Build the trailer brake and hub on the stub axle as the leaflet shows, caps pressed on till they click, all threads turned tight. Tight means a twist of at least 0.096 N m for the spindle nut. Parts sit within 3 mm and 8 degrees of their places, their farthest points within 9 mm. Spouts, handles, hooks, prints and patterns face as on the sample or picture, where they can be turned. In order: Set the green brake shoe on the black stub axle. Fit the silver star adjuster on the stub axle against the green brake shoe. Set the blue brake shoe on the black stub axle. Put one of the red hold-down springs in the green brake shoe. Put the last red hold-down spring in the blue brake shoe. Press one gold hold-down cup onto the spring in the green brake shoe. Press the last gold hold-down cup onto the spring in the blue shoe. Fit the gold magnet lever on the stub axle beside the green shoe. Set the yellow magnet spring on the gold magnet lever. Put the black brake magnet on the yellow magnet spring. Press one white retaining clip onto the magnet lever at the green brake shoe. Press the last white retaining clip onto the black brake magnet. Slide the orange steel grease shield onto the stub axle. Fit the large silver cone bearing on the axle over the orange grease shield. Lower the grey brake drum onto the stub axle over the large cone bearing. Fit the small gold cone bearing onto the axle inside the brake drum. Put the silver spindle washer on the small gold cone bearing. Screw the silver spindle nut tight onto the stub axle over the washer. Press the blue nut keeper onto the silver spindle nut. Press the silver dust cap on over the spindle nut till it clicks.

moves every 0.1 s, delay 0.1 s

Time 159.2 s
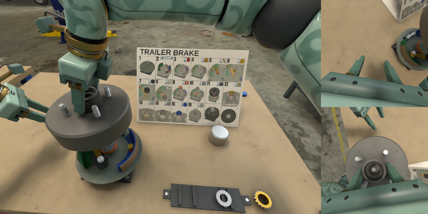C543 R451558316467594502507501600064e542511307 L405590334538586533566500425056e369544245 E488542

hold
hold
hold
hold
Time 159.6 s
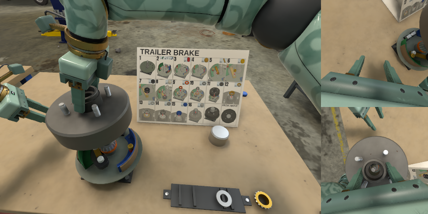C543 R451558317466594502507501600064e542511306 L405590334538586533566500425056e369544244 E488542

hold
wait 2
R503484495 L502496496
R503484494 L502496495
R502484495
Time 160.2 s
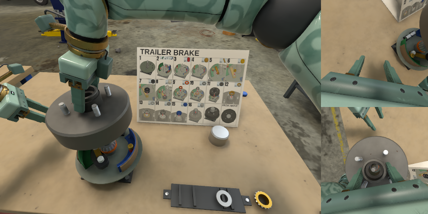C543 R452558316466594502508500600064e543511306 L405590333538586533566500425056e369544244 E488542

hold
R502486497
hold
R504488495500500502500
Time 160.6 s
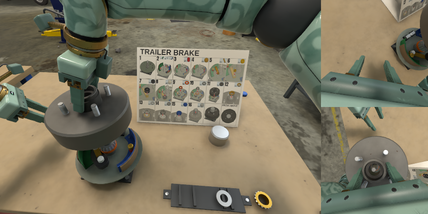C543 R451558316466594502508500600064e543511306 L405590333538586533566500425056e369544244 E488542

R506493493
R508500490501499502500
R511507488
R511510488500499502500
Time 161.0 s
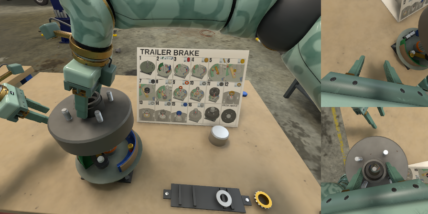C543 R453562314465593503507500600064e545512307 L405590333538586533566500425056e369544244 E488542

R508512491
R504512495
R502512497
R502510497
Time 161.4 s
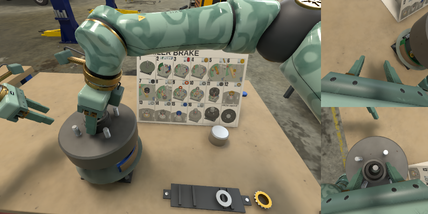C543 R455575312464593502507500600064e548519310 L405590333538586533566500425056e369544244 E488542

R503507496
R503504496
R502501497
R502499497
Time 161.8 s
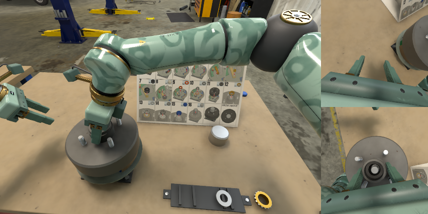C543 R455582312464593502507500600064e548523311 L405590333538586533566500425056e369544244 E488542

R502499497
R502498497
R502498497
R502496497
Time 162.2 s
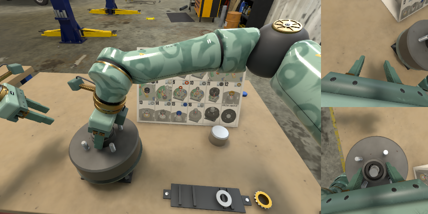C543 R455588312464593502507500600064e547526312 L405590333538586533566500425056e369544244 E488542

R501492497
R501493497
R501493496
R502493496 L501498498
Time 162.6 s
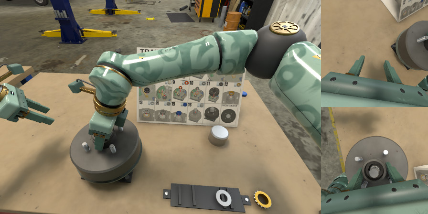C543 R455589312464593503507499600064e547527312 L405590333538586533566500425056e368544244 E488542

R503493496
R503493497
R503493498
R503493499
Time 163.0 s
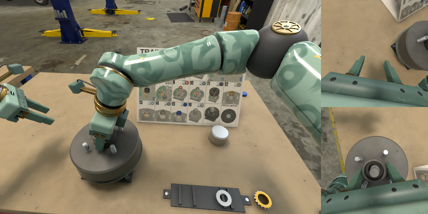C543 R455589312464593503506499600064e547527312 L405590333538586533566500425056e369544244 E488542

R502493499
hold
R502493498
R502493497
hold
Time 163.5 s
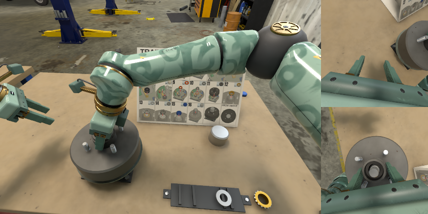C543 R455589312464593503507499600064e547527312 L405590333538586533566500425056e369544244 E488542

hold
R501491498
R501490497
hold
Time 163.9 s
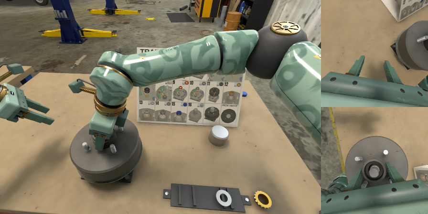C543 R455589312464593503507499600064e547527312 L405590333538586533566500425056e369544244 E488542

R501490496
R502490496
R503490496
R503490497
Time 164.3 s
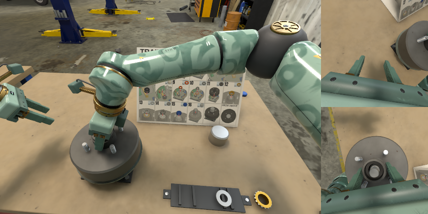C543 R455589312464593503507499600064e547527312 L405590333538586533566500425056e369544244 E488542

hold
R503490498
R503490499
R502490499
R501490499
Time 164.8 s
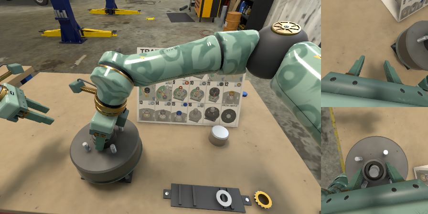C543 R455589312464593502506500600064e547527312 L405590333538586533566500425056e369544244 E488542

R501490498
R502490497
hold
hold
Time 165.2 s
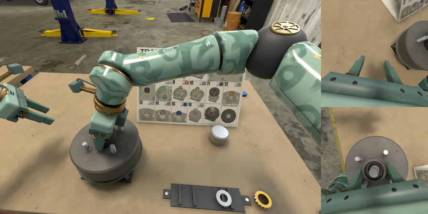C543 R455589312464593503507499600064e547527312 L405590333538586533566500425056e369544244 E488542

R501490497
R500490497
R500490496
R501490495
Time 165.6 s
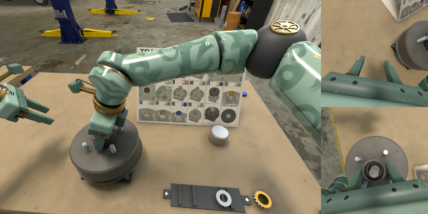C543 R455589312465594503507499600064e546527312 L405590333538586533566500425056e368544244 E488542

R502490495
R503490496
R504490497
R504490498
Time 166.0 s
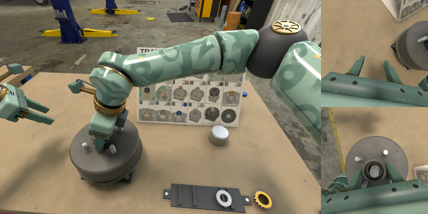C543 R455589312464593503507499600064e548527312 L405590333538586533566500425056e369544244 E488542

R504490499
R503490500
R501489500
R499486498
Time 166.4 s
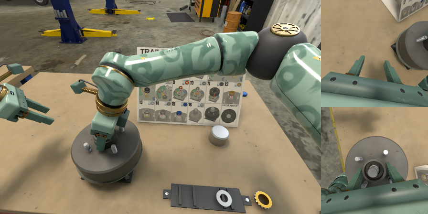C543 R455590312465594502507501600064e547528312 L405590333538586533566500425056e369544244 E488542

R500486496
R502486495
hold
hold
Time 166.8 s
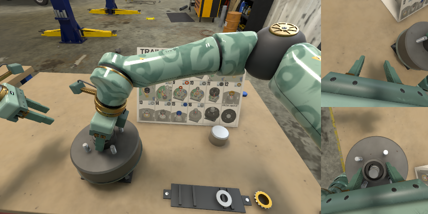C543 R455590312464593502507500600064e547528312 L405590333538586533566500425056e369544244 E488542

hold
hold
hold
R501486498
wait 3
R500497497500500500510
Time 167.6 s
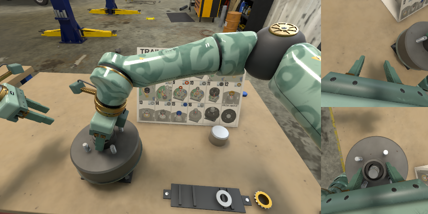C543 R455590312464593502507501600064e547528312 L405590333538586533566500425056e369544244 E488542

R499497497500500500505
R501497497
R502503499500500500500
R501499499
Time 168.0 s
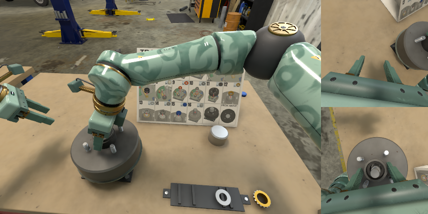C543 R454589312464593502507500600069e546528313 L405590333538586533566500425056e368545245 E488542

R501489499
R503480498500499500500
R506474498
R516478495500497501500
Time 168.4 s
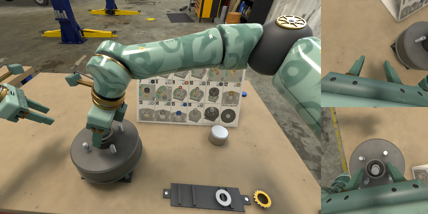C543 R456582312464593502506500600069e548523312 L405590333538586533566500425056e368544245 E488542

R532490491500493501500
R544501488499491502500
R549508487499491502500
R551512486499490501500
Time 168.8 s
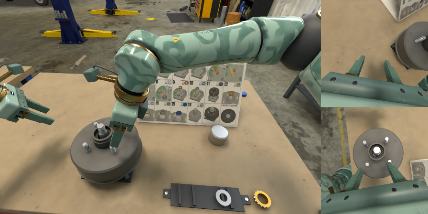C543 R473580308461592498494500600069e567524312 L405590333538586533566500425056e368544244 E488542

R551514485499490501500
R551514485499490501488
R551514485499490502500e550510482
R551514485499490502500
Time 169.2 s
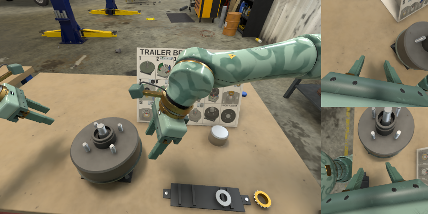C543 R495586302459591492479500598057e590529306 L405589333538586533566500425056e368544244 E488542

R551514486499490501500
R551514485499490501500
R551514485498490501500
R551514485498489501500
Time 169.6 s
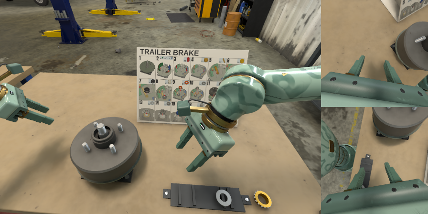C543 R517592296458590485465500594057e612535292 L405589333538586533566500425056e368544244 E488542

R551514485499489501500
R551514485499490501500
R551514485498490501500
R551514486498490501500
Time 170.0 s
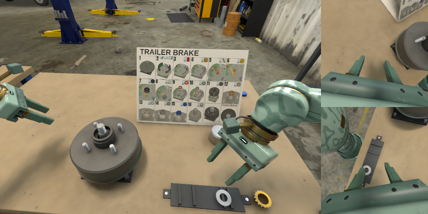C543 R537598291459589479453499588057e624539277 L405589333538586533566500425056e368544244 E488542

R552514486498490501500
R550514486498490501500
R547513486498490501500
R540511489499492501500e505506469
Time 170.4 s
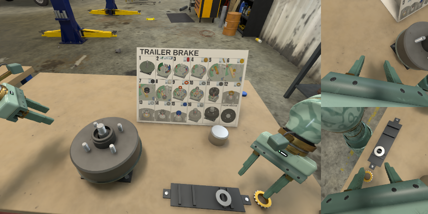C543 R561604285460587470439499579057e634544251 L405589333538586533566500425056e368544244 E488542

R528508492499495500500e502505479
R516504495499497499500e501502489
R507502498e500501497
hold
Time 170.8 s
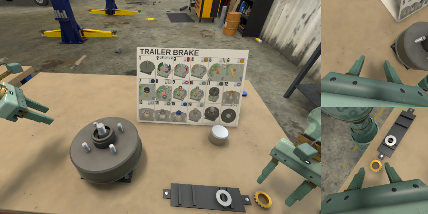C543 R570606283462587467435500576057e635545245 L405589333538586533566500425056e368544244 E488542

hold
hold
hold
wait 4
R501501501
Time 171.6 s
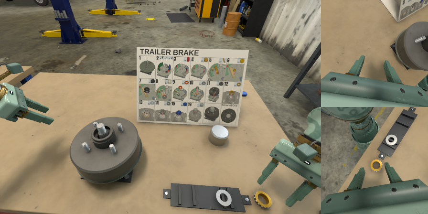C543 R570607283462587467435500576057e635545245 L405589333538586533566500425056e368544244 E488542

R501502502
hold
R500500500
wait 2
R497503498
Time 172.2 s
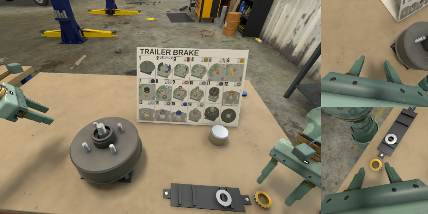C543 R570607284462587467435500576057e635545246 L405589333538586533566500425056e368544244 E488542

R495507496
R493512494
R491514493
R494513495
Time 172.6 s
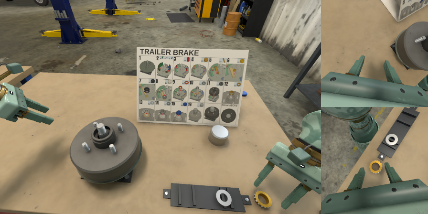C543 R568610282462587467435500576057e635545247 L405589333538586533566500425056e368544244 E488542

R498511498
R500506499
hold
hold
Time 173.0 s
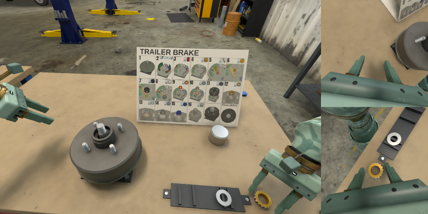C543 R566615281462587467435500576057e634545249 L405589333538586533566500425056e368544244 E488542

R500500500500500500479
hold
hold
hold
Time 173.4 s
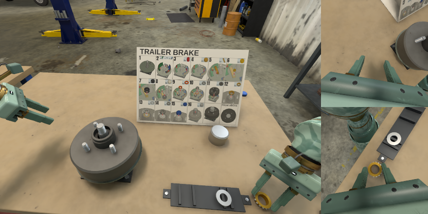C543 R566615281462587467435500576040e634545249 L405589333538586533566500425056e368544244 E488542

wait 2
R500492500
R497483501500502500500
R487478508500508500500
R475476516500513500500
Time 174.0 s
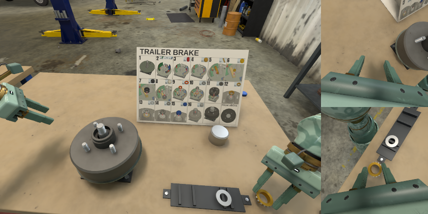C543 R565611282461587468437500578040e635545248 L405589333538586533566500425056e368544244 E488542

R466478522500516500500
R462481526500518501500
R460482527501519501500
R459484527501519500500
